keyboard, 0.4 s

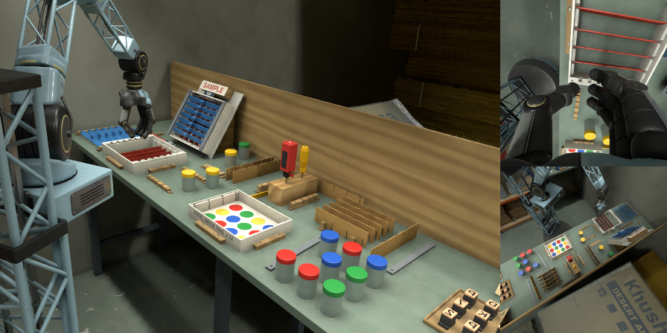R -423 508 1594, 0 100 0, 70 0 72, 15, tips 0 -20 176, 30 18 178, 0 18 178, -30 18 178. Base. Camera 672, 2 37 93, 100 -6 0

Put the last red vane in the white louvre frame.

B 0 0 10.3
